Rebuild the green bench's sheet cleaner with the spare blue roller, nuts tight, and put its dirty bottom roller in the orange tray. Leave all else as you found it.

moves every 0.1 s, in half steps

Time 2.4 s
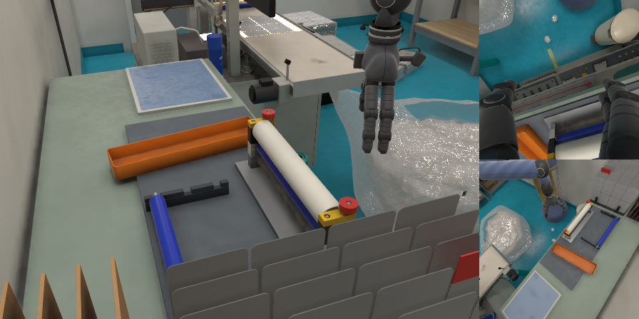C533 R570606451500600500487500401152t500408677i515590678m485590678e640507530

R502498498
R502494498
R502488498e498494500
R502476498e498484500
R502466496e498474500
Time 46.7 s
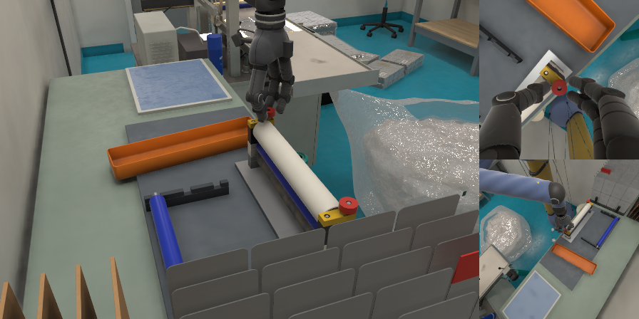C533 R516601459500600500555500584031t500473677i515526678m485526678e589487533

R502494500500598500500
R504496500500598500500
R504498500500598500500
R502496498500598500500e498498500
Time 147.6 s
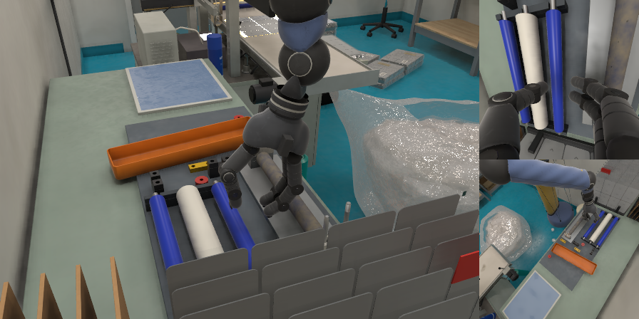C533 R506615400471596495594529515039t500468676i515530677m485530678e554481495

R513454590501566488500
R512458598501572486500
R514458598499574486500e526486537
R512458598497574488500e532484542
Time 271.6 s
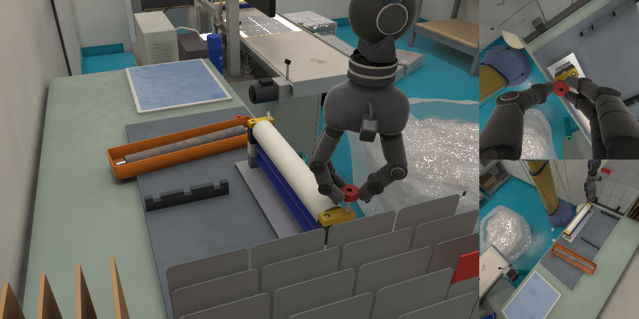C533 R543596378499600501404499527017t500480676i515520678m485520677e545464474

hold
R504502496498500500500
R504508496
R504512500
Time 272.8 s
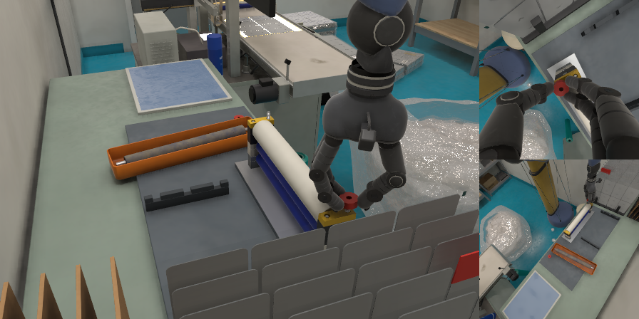C533 R543600378500600500404500527017t500480676i515520678m485520677e545467474

R500506500500524500500
R500500498500548500500
R500496498500572500500e501506506
R500496498500590500500
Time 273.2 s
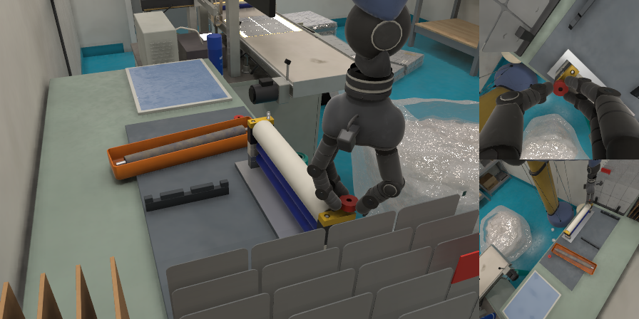C533 R543601378500600500422500563017t500479676i515519677m485519677e544468475

R500496498500598500500
R500496500500602500500e503514510
R502496500500600500500
R502496500500600500500
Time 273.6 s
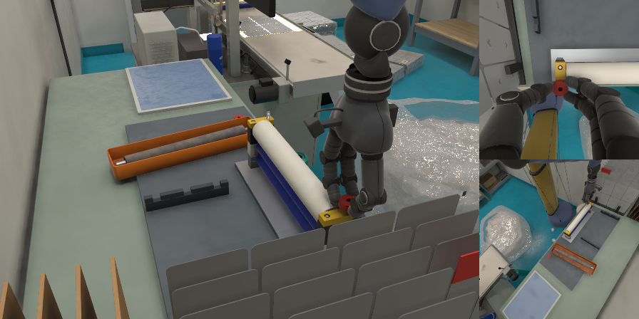C533 R542601378500600500485500599017t500479676i515519677m485519677e545471475

R502496500500598500500e503510510
R502496500500600500500t500511496i500496499m500494499
R502496500500598500500
R504496500500600500500e503512508
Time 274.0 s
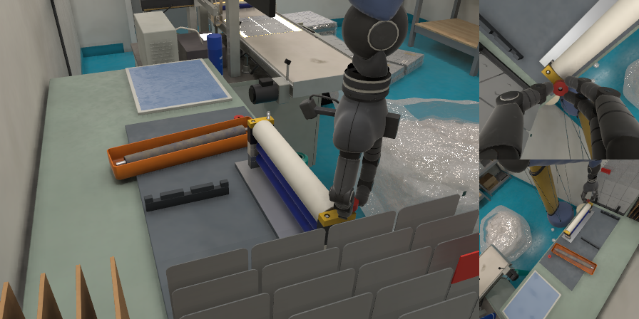C533 R542601378500600499555500584017t500479676i515519677m485519677e545474477

R504496500500598500500
R504496500500600500500
R504496500500600500500e503512508
R504496500500600500500
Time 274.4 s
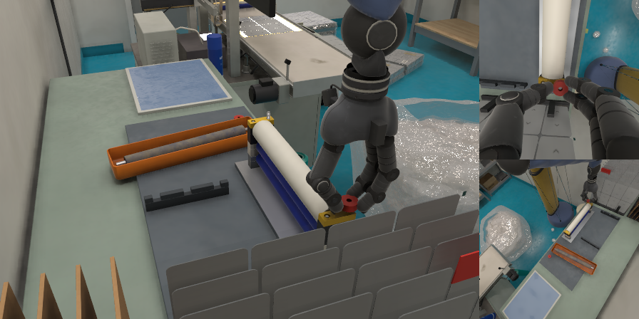C533 R542601378500600499594500533017t500479676i515519677m485519677e545476478

R506496499500598500500
R506496499500600500500
R506498499500598500500
R506498499500598500500
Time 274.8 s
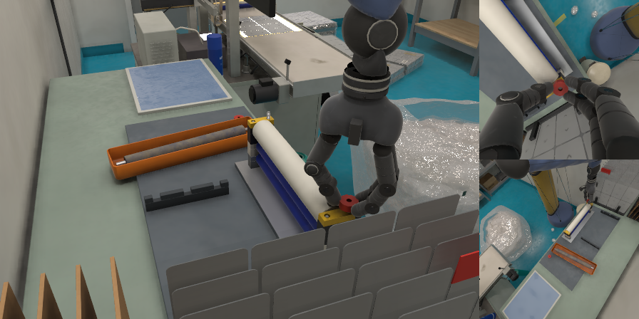C533 R542601379500600499589500454017t500479676i515519677m485519677e546479479

R506498499500600500500
R506498497500600498500
R504498496500598498500
R504498496500598500500e498492500
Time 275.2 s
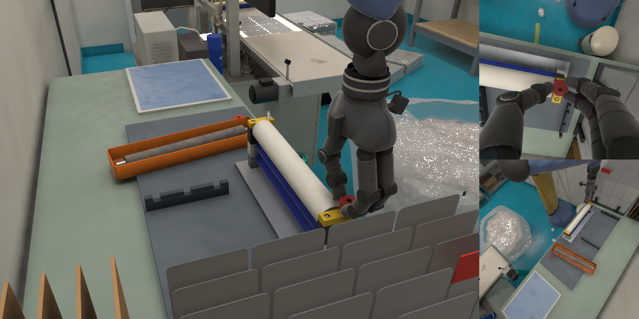C533 R542601379500600500535500406017t500479676i515519677m485518677e546482480

R504496496500598500500
R504496496500596500500e500500504
R504498496500596500500
R504496496500594500500e502508504
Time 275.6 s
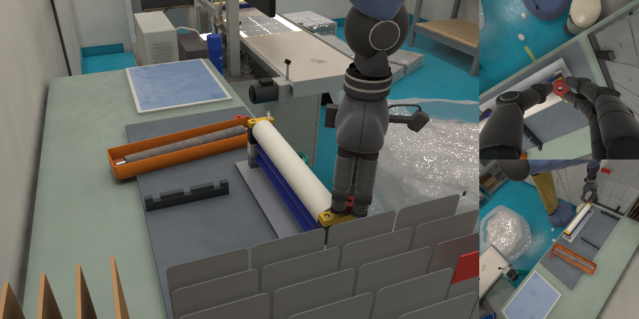C533 R542601379500600500466500406017t500479676i515519677m485518677e546482480

R503496494498594500500
R503498494500596500500
R502496496500594500500e502504504
R503496494500586500500
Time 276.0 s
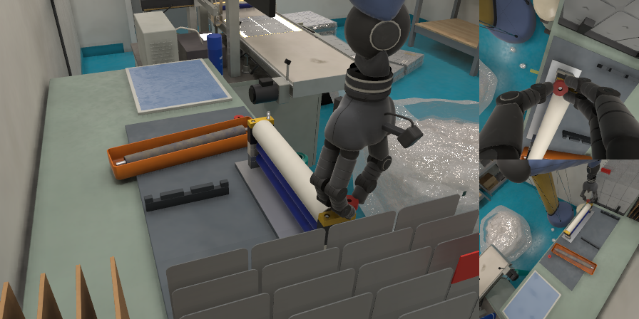C533 R543601379500600500418500443017t500479676i515519677m485518677e546483480

R502496496500570500500
R502496496500542500500
Re500472498
Re500470498
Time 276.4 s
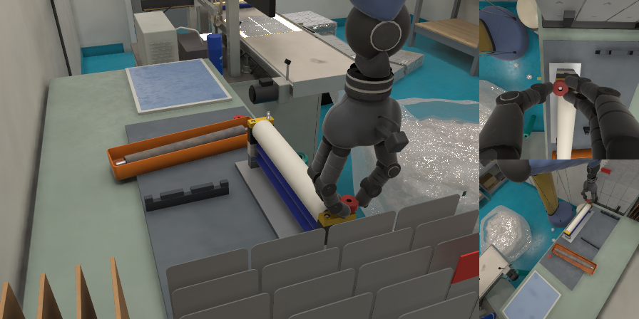C533 R543601379500600500404500473017t500479676i515519677m485518677e546483480

R500496496500500500500e498478500
hold
hold
R500494498500498500500t500510496i500498499m500495498
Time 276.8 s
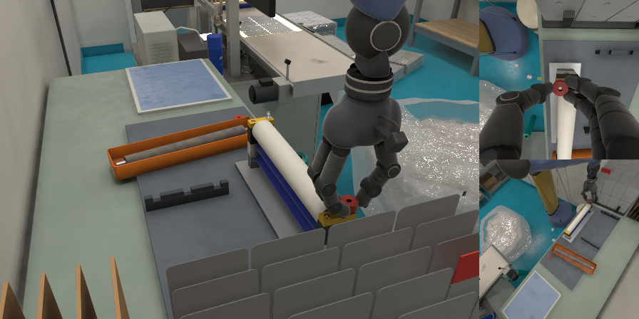C533 R543601379500600500403500474017t500479676i515519677m485518677e546480479

R500494498500496500500t500504499i500499500m500498500
R500494498500492500500t500499500i500501500m500501500
R502494498500486502500t500498500i500502500m500502500
R502494498500470502500t500497500i500503500m500504500
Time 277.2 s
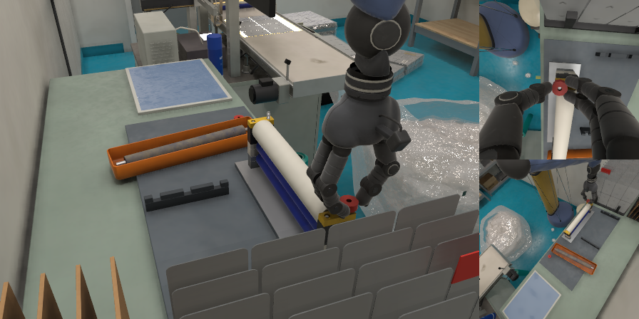C533 R542601378500600500406500466022t500476677i515520677m485520678e546480479

R502496498500450500500t500497500i500504500m500505500
R502496498500428500500e501494506
R502498500500412500500
R502496500500406500500i500502500m500502500e502490504
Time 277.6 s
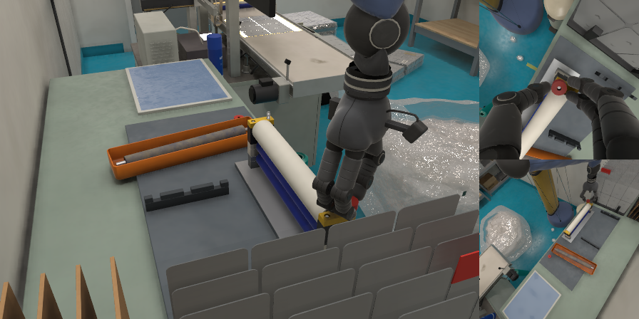C533 R542601379500600500438500422028t500473677i515524678m485524678e546479479

R504498500500404500500
R502496498500404500500
R502496498500404500500i500501500e500490500
R502496498500404502500
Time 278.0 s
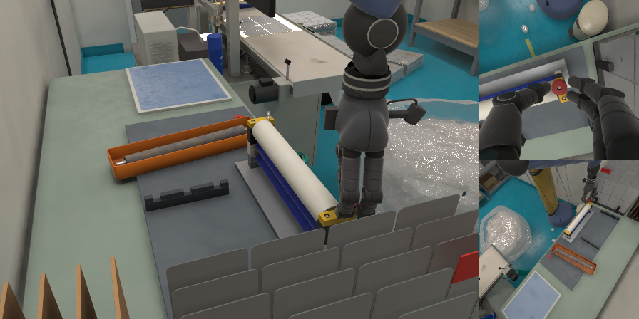C533 R542601379500600499495499400029t500473677i515525678m485525678e546476478

R502498498500404502500
R502498500502402500500t500499499e498494496
R502496500502402500500
R502496498500404502500t500499500e500488498
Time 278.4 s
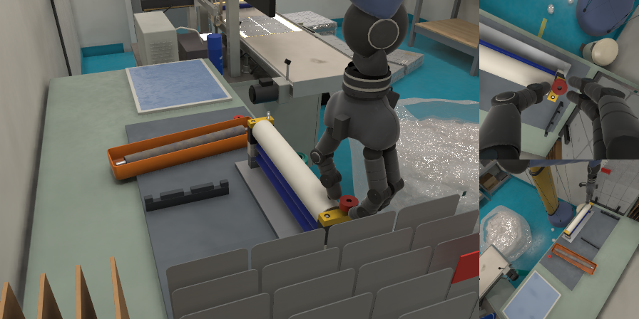C533 R542601378500600500569500428030t500473676i515526678m485526678e545475477

R504498498500406500500
R502496498500404500500
R502498498500404500500e500494498
R502496498500404502500
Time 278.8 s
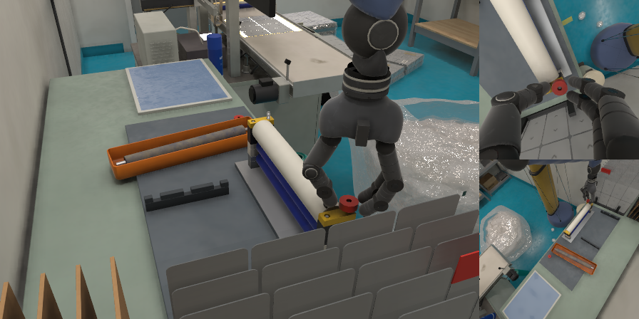C533 R542601378500600500598500481031t500472677i515526678m485526678e545472476

R502496498500404502500e500488498
R504496498500404500500
R504498496500404500500
R504498496500404500500e500496498
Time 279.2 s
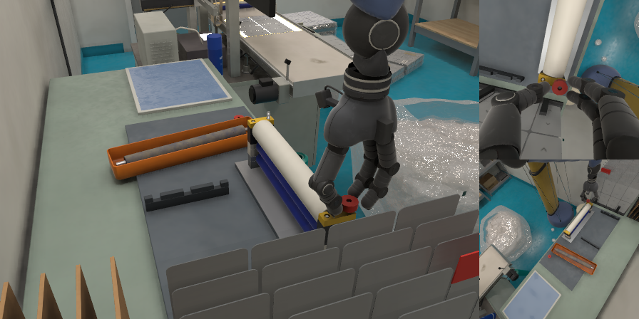C533 R542601378500600500582500558031t500472677i515526678m485526678e545470475

R504496498500404500500
R504496498500404500500e500488498
R504496500500404502500
R504496498500404502500
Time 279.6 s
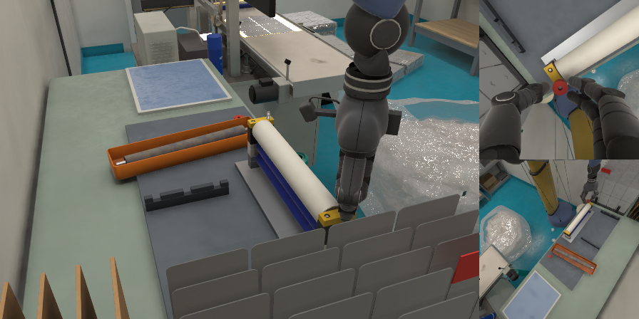C533 R542601378500600500533500595031t500472677i515526678m485526678e544467474

R504498500500404500500e500490496
R504498500500404500500
R504496500500404500500
R504496500500404500500e500490496
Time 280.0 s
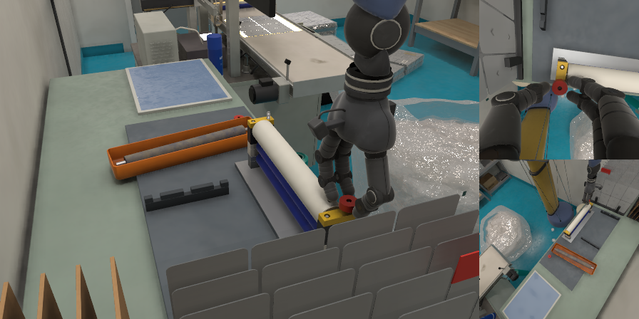C533 R542601378500600500455500589031t500472677i515526678m485526678e544465473

R504496498500404500500
R504496498500406502500
R504498500500420500500e503522512
R502498500500438500500
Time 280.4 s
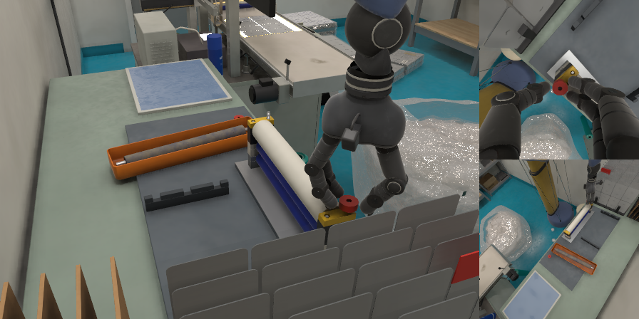C533 R543600378500600500414500550031t500472677i515526678m485526678e544464473

R504500500500466500500
hold
R504496498
hold
Rt500505500i500495500m500496500
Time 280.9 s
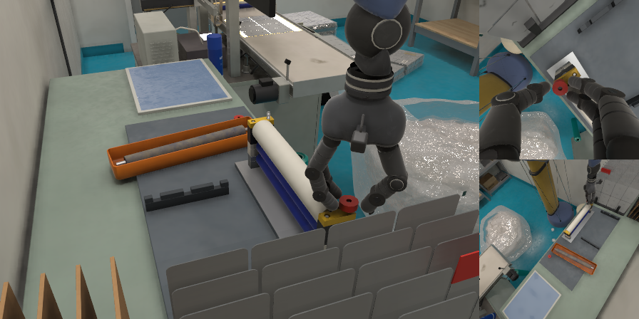C533 R543601378500600500407500537031t500472677i515526678m485526678e544465474

R502498500500504500500i500491500
R500498500500506500500t500505500i500496500m500496500
R502496500502506500500t500505500i500496500m500496500
R502496498502508500500t500500499i500501500m500496500
